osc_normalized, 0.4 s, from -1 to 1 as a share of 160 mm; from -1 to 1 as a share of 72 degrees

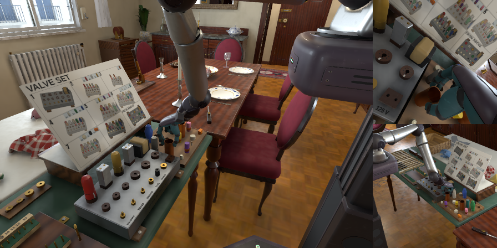R 514 -72 86, 0 0 -100, 100 0 0, 33, tips 15 22 125, 24 70 126, 6 71 125, -10 40 66, -21 39 60. Base. Camera 183 541 558, 34 -81 -49, -92 -40 2

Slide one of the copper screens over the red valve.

[-0.003, 0.002, 0.083, 0.000, 0.000, 0.000, 0.66, 0.005, 0.064, -0.017, -0.004, -0.036, -0.009, 0.000, -0.028, -0.007, 0.001, 0.001, -0.028, 0.007, 0.007, -0.025, 0.000, 0.000, 0.000]
